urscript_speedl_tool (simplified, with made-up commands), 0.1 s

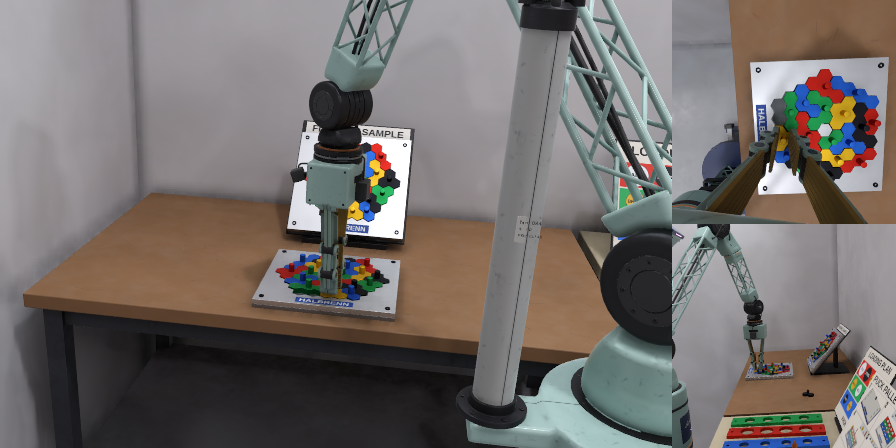R 21 561 1255, 0 100 0, 29 0 96, 19. Base. Camera 609, 2 34 94, 100 -5 0

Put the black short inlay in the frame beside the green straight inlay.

speedl(in_tool([0.000, 0.000, -0.050, 0.00, 0.00, 0.00]), a=5)
rq_move(227)
set_base([0.000, 0.000, 0.00])
